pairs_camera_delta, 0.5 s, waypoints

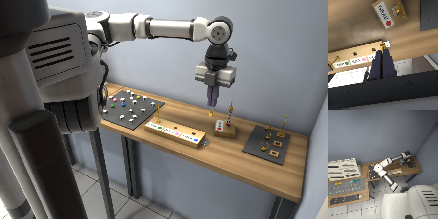R 153 -24 768, 1 86 52, 85 26 -45, 2. Base. Camera 1323, -1 -85 -52

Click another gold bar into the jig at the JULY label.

position x=-106 y=-7 z=+26 rotation rx=+0.0 ry=-0.5 rz=-0.3 grip=-2
